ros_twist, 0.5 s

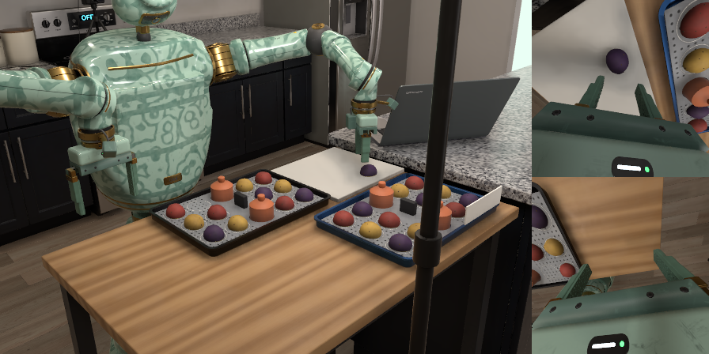R 418 -306 142, 0 0 -100, 5 -100 0, 110. L 516 389 78, 0 0 -100, 80 -60 0, 55. Base. Camera 1386 -701 596, -70 60 -39, 66 75 -3

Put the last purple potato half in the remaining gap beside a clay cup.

right_twist: {linear: {x: 0.000, y: 0.000, z: 0.000}, angular: {x: 0.00, y: 0.00, z: 0.00}}
right_gripper: {position: 0.110}
left_twist: {linear: {x: 0.008, y: 0.043, z: -0.028}, angular: {x: 0.00, y: 0.01, z: 0.07}}
left_gripper: {position: 0.055}
cmd_vel: {linear: {x: 0.000, y: 0.000}, angular: {z: 0.000}}
